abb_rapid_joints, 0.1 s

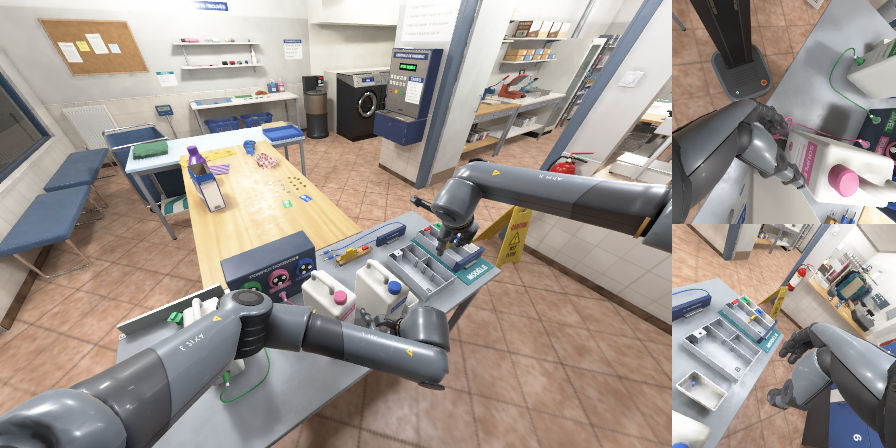R joints 85 73 -87 96 -117 81 -84, 598 -291 1240, -1 -1 -100, 62 -78 1, 52, tips 16 12 123, 27 81 124, 6 81 124, -13 40 67. L joints 58 4 -88 89 47 -110 -70, 430 -51 1075, 74 44 -50, 62 -17 76, 74, tips 17 -2 126, 28 -91 125, 6 -94 125, -13 -40 67. Torso joints 922. Base. Camera 135 4 1687, 77 3 -63, 4 -100 0
T_ROB_R: MoveAbsJ [85.2,73.2,-87.3,95.6,-117.2,80.9,-83.7], vmax, fine, tool0;
T_ROB_R: g_MoveTo 52.3;
T_ROB_R: Set_thumb [16.3,12.4,123.0];
T_ROB_R: Set_index [26.7,81.2,124.3];
T_ROB_R: Set_middle [5.6,81.3,124.5];
T_ROB_R: Set_ring [-13.1,40.2,66.5];
T_ROB_L: MoveAbsJ [58.2,4.5,-88.1,88.5,46.9,-109.6,-70.3], vmax, fine, tool0;
T_ROB_L: g_MoveTo 74.3;
T_ROB_L: Set_thumb [17.0,-1.7,125.7];
T_ROB_L: Set_index [27.6,-91.3,124.7];
T_ROB_L: Set_middle [5.6,-93.7,124.5];
T_ROB_L: Set_ring [-13.1,-40.1,66.5];
Set_torso [921.8];
Set_base [0.0,0.0,0.0];

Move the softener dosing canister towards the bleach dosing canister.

T_ROB_R: MoveAbsJ [85.3,73.1,-87.3,95.6,-117.2,81.0,-83.7], vmax, fine, tool0;
T_ROB_R: Set_thumb [16.9,12.4,122.9];
T_ROB_R: Set_index [27.1,81.4,124.3];
T_ROB_R: Set_middle [5.6,81.7,124.4];
T_ROB_R: Set_ring [-13.3,40.1,65.9];
T_ROB_L: MoveAbsJ [61.9,5.1,-84.4,86.9,58.3,-107.5,-61.2], vmax, fine, tool0;
T_ROB_L: g_MoveTo 62.7;
T_ROB_L: Set_thumb [17.0,-4.3,123.6];
T_ROB_L: Set_index [26.9,-83.2,124.9];
T_ROB_L: Set_middle [5.6,-82.1,124.5];
T_ROB_L: Set_ring [-13.3,-40.1,65.9];
